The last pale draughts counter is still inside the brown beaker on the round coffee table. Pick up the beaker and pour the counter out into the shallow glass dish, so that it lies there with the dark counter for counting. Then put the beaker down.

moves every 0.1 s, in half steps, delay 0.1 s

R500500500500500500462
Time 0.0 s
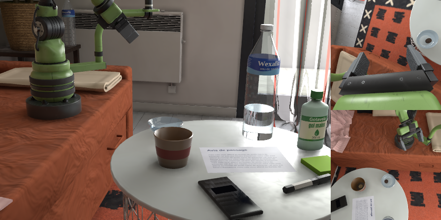C518 R475540558558574535534517408094

R505502490500502502500
R517506473498506502500
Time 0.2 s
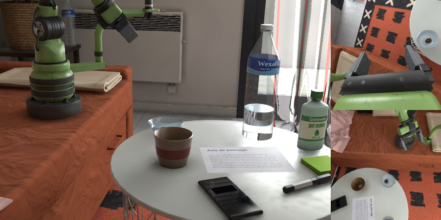C518 R475540558558574535534517408077

R533514442498512504500
R550520413494518506500
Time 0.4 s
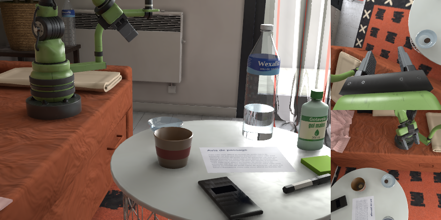C518 R476541555558574534532517407056

R560526389492522508500
R564530379490524508500
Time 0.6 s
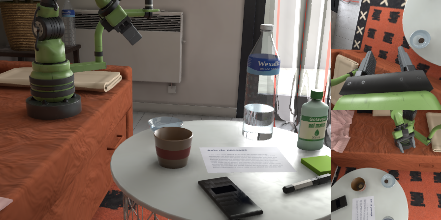C518 R481542548558576530527516405056

R564534373488524507500
R559536371486524505500
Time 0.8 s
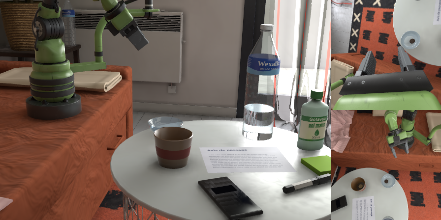C518 R486545538558578524521515403056

R557538369484524503500
R553540367484526503500
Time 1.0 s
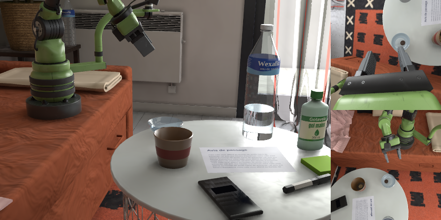C518 R491548527558580517514511402056

R549542367482526503500
R545548368482528503500
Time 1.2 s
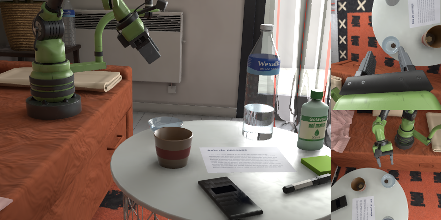C518 R496551516558581510507507400056

R539554370480528503500
R535562370478530505500
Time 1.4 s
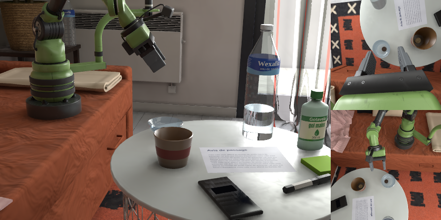C518 R500555505558582501499502400056

R528570378478532505500
R524580391478532507500
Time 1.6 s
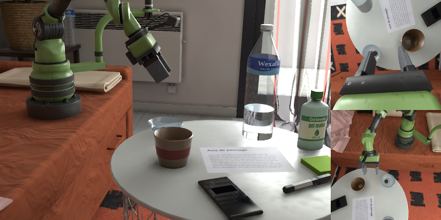C518 R503561495556582492491496400056

R520576417482528507500
R517564447486520505500
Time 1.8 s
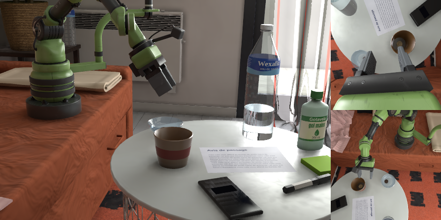C518 R505567486553583482482490402056

R513542473490512503500
hold
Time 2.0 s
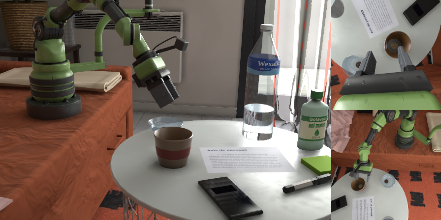C518 R506573482551583476477487404056

hold
hold
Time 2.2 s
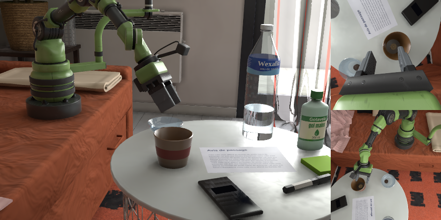C518 R507574481550583474475485404056

hold
R506514498
R512532495
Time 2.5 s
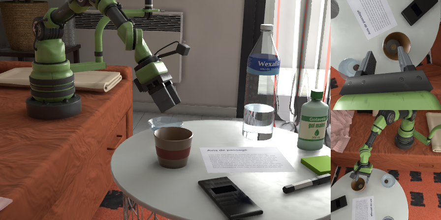C518 R507574481550582474475485404056

R520556491
R523570489
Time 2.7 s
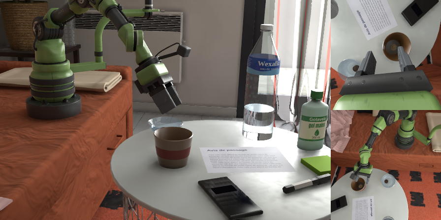C518 R508576480550582474475485404056

R523576487
R521574489
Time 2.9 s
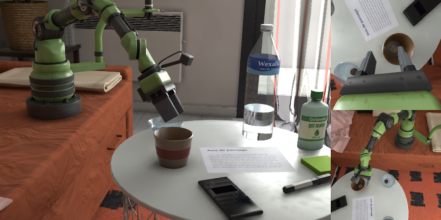C518 R509582480550582474476485404056

R518558491
R514540493
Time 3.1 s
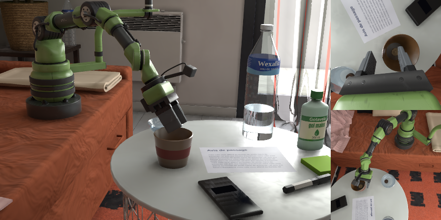C518 R511588479550583474476485404056

R508522496
hold
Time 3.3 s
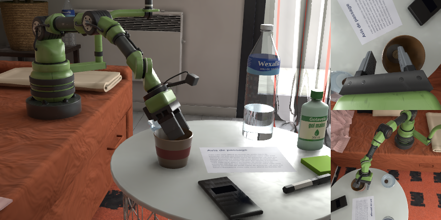C518 R513592478550582474475485404056

hold
hold
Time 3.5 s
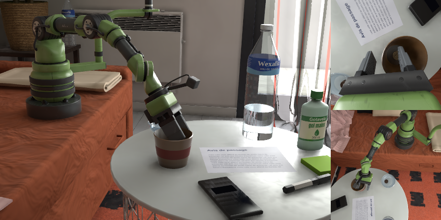C518 R513594478550582474475485404056

R500498500500500500460
R500498500500500500460
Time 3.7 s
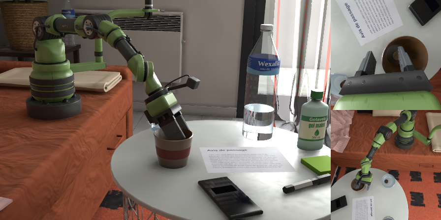C518 R513594478550582474475485404056

R500500500500500500460
R500500500500500500472
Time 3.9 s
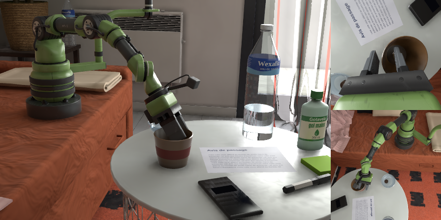C518 R513593478550582474475485404028

hold
hold
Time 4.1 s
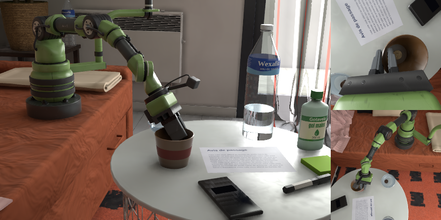C518 R513593478550582474475485404013

R500498500
R500480500
R500460504
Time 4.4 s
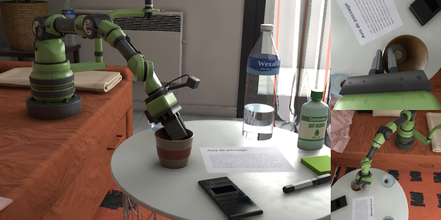C518 R513593478550582474475485404013

R501434522
R502422548502500500500
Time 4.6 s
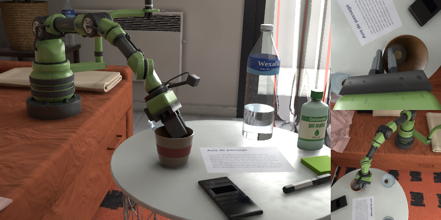C518 R513591478550582474475485404013

R504432584508500500500
R504452612516500499500
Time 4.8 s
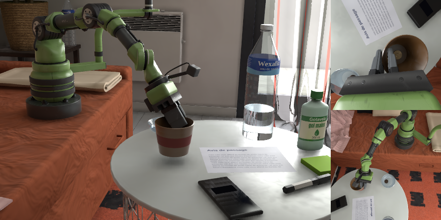C518 R513585481550582474475485404013

R505472632524500499500
R503478640530500498500
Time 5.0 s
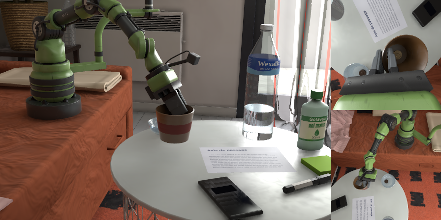C518 R514580489551583477475488404013

R505480642536500498500
R505480644540500498500
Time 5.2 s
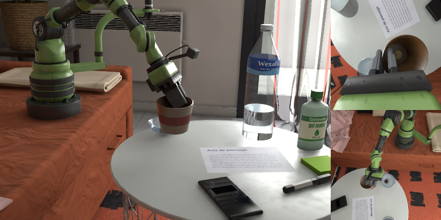C518 R514578501551584483475496403013

R505480644544500496500
R505482646546500496500
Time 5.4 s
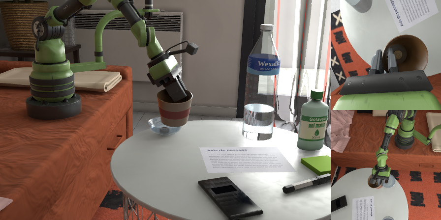C518 R514576512551585492475507403013

R505482644548498496500
R505484642548498496500
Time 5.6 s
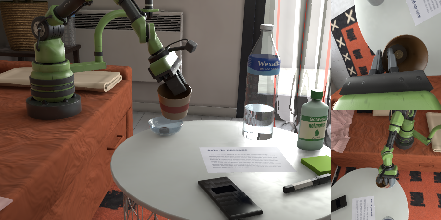C518 R514575524552585503475519405013

R505486634550498495500
R504492626550500495500
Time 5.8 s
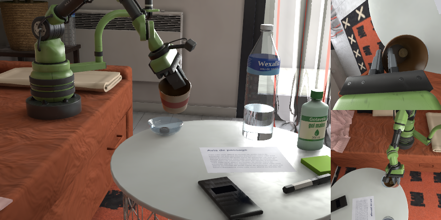C518 R515573536553583515475532409013

R504496614550500495500
R503500600548500496500
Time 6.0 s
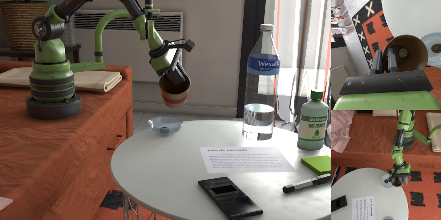C518 R515573547554580527476545414013

R502504584548500496500
R503506566548500496500
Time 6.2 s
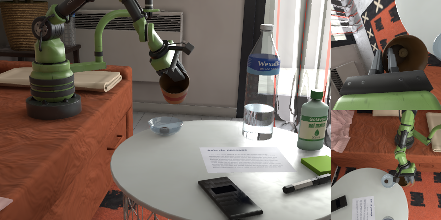C518 R515572556555575537476557421013

R502508544548500496500
R501510524548500494500
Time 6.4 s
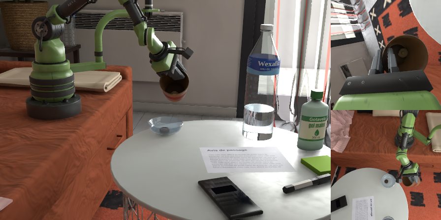C518 R515573562556569547477567430013

R498510502548500494500
R497512488546500496500
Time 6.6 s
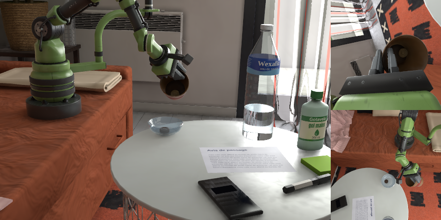C518 R515574565556561556478577440013

R497508482536500496500
R499506484526500499500
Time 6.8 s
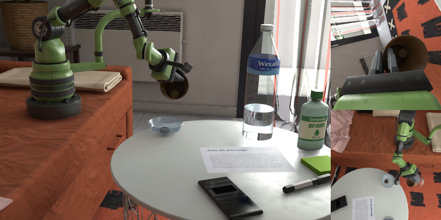C518 R515575564557551564479585451013

R499502490516500499500
hold
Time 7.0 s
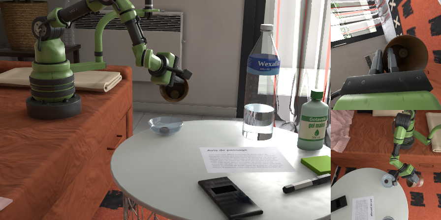C518 R515575563557545568480589458013

hold
hold
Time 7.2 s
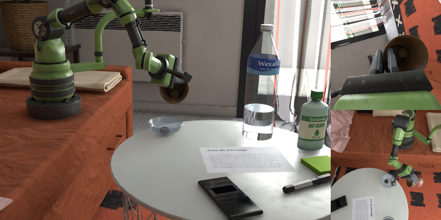C518 R515576562557543570480590462013

hold
R497498484500506500500
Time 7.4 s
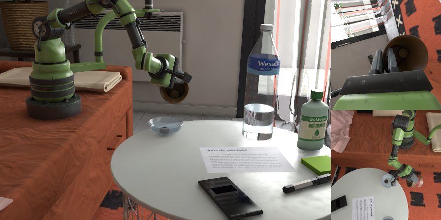C518 R515576562557543570480590462013

R494496466500510500500
R489492434500520500500
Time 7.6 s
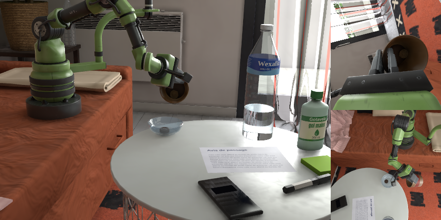C518 R515576562558543570479590462013

R484492413500526500500
R479498399500530500500
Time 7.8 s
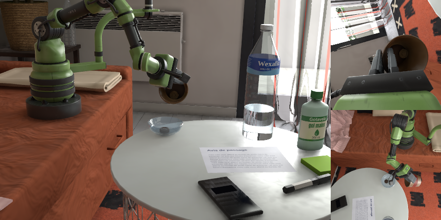C518 R514575558561543567478590463013

R479504399500530500500
R484506417500524500500
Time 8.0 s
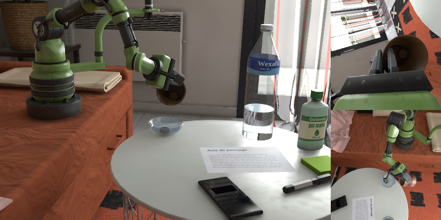C518 R513574549566543561475590465013

R489506440500518500500
R494504466500510500500
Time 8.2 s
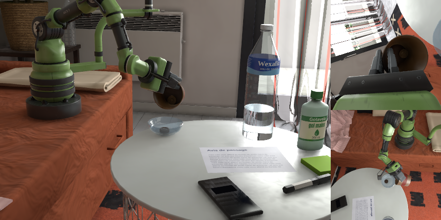C518 R511575543570543557473590466013

hold
R500500494500502500500
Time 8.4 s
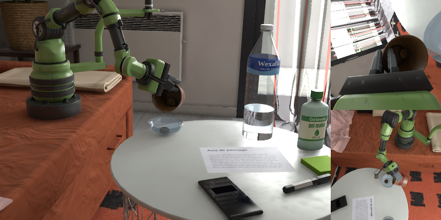C518 R510575538573543553471590468013

hold
hold
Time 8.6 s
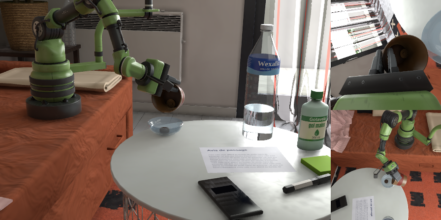C518 R510576537574543553471590468013

hold
R498502496508500498500
R496504492516500493500
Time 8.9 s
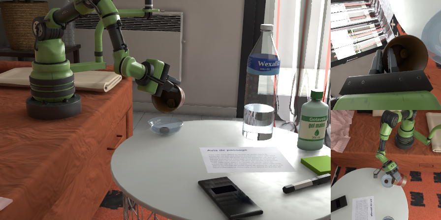C518 R510576537574543553470590468013

R493506486526500491500
R491508482533500488500
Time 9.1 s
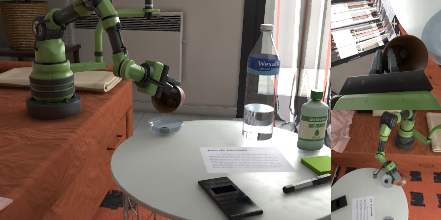C518 R510576536574539555472592473013

R491508476539500486500
R491510474541500484500
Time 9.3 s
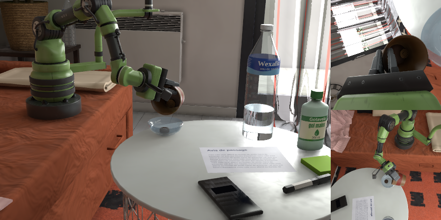C518 R509577535575530558475595482013

R491508472541500484500
R488504471541500484500
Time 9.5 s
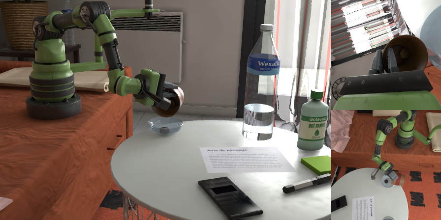C518 R509577532576520561480598494013

R488502471539500486500
R489502473537502486500
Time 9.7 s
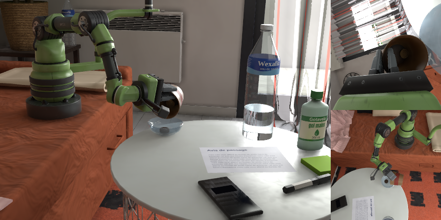C518 R508578530577509563484599506013

R493504478529502488500
R495502484522502493500
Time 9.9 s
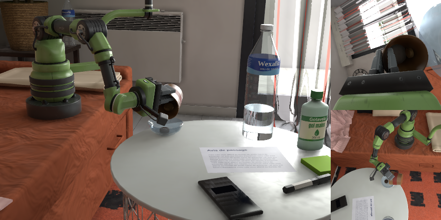C518 R507578528577499563488598516013

R498500492512500495500
hold
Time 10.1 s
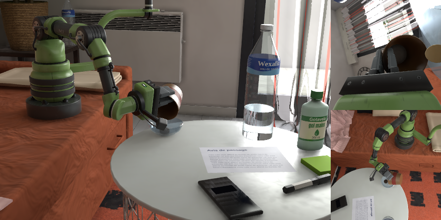C518 R506578526578494563490597522013

hold
hold
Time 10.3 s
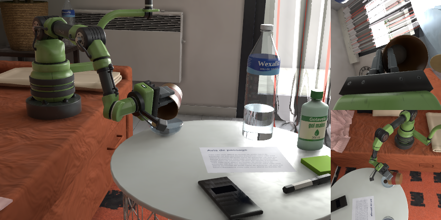C518 R506578526577493563490597523013

hold
hold
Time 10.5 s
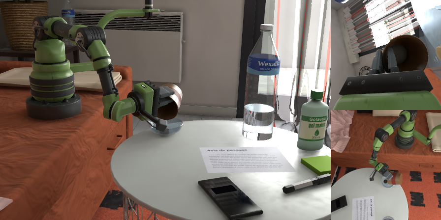C518 R506578526577493563490597523013

hold
R502496504496498502500
R505490510488498505500
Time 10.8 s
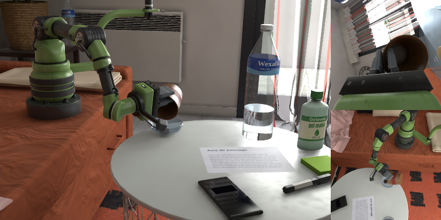C518 R506578526577493563490597523013

R507484518476496509500
R509480522467496512500
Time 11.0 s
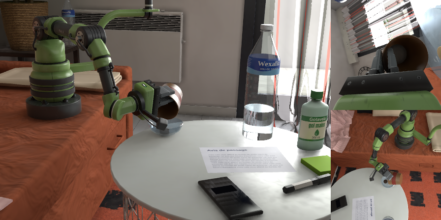C518 R507578527577495563489597521013

R511480519459494514500
R511482511457494514500
